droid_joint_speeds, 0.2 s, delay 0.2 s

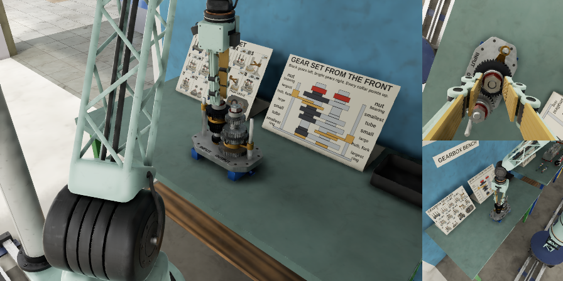R joints -29 31 107 0 43 103, 659 348 245, 0 0 -100, 96 29 0, 41. Torso joints 155. Camera -160 -394 798, 61 57 -55, 69 -73 0

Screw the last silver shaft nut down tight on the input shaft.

[0.00, 0.00, 0.01, 0.00, -0.01, -1.53, 0.77, 0.000]
